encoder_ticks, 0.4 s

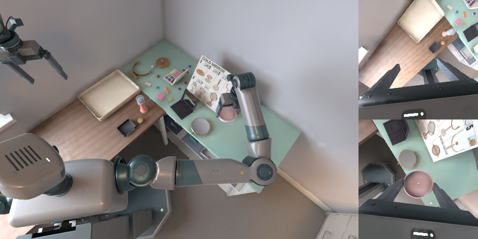R joints 97 103 -75 106 94 -111 4, 324 -672 327, 1 -1 -100, 0 -100 1, 99. L joints 136 29 -101 96 131 -98 66, 504 130 546, 0 0 -100, 0 -100 0, 128. Torso joints 705. Base. Camera -61 -351 1110, 44 -7 -89, -16 -99 0
3153,3215,1190,3258,3123,790,2099,99,3592,2378,898,3137,3534,930,2796,128,705,0,0,2048

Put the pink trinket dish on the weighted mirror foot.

3153,3213,1191,3257,3123,788,2099,85,3593,2378,898,3137,3535,930,2796,128,705,55,-83,2140
